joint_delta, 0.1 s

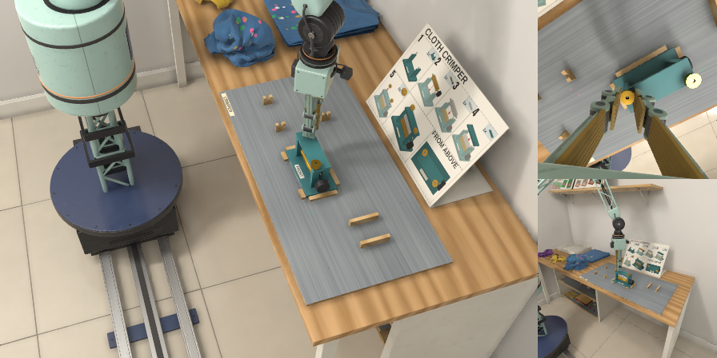R joints 49 47 109 0 24 170, 517 -554 127, 0 0 -100, -63 -78 0, 24. Torso joints 221. Base. Camera -24 -1633 1385, 23 58 -78, 94 -35 2

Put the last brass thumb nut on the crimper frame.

R500501499500500500510 B500500500
